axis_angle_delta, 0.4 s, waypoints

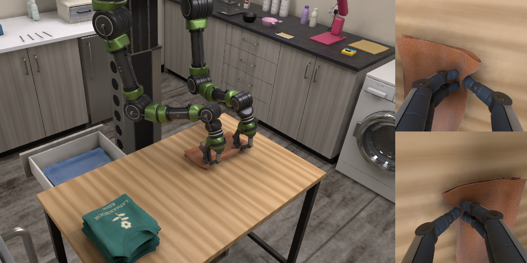R 499 -31 848, -21 0 -98, -98 0 21, 0, tips 0 -8 146, 12 6 148, -12 6 148. L 499 163 843, -20 0 -98, 97 11 -20, 6, tips 0 12 145, 12 -12 146, -12 -9 147. Base. Camera 1386 -947 1851, -61 57 -56, 66 75 5

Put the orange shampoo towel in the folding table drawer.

right position: 0.0 0.0 0.4; rotation: 0.32 -0.95 0.01 0.4; gripper: 0.0; thumb: 0.0 2.4 -1.4; index: 0.0 -1.9 -1.1; middle: 0.0 -2.0 -1.1
left position: -0.2 0.1 0.5; rotation: 0.11 0.32 0.94 0.1; gripper: 0.0; thumb: 0.0 -2.1 -1.0; index: 0.0 1.7 -0.7; middle: 0.0 1.7 -0.8
base: 0.0 0.0 0.0
